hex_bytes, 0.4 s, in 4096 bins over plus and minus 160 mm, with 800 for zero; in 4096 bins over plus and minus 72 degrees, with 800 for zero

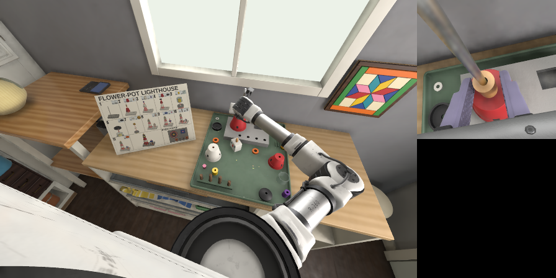R 170 549 628, 17 70 69, 97 0 -23, 33. Base. Camera 693, 0 78 63, 100 0 0

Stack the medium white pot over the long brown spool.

69075D5B47907F4866553800800800
